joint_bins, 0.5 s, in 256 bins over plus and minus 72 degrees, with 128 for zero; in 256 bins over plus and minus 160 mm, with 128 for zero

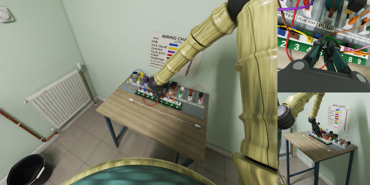R joints 128 8 22 113 -105 -38 129, 758 -137 61, 44 -23 -87, -44 -90 1, 12. Torso joints 681. Base. Camera 133 2 684, 72 2 -69, 3 -100 0

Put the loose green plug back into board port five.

131 128 129 130 130 128 127 18 128 128 128 128
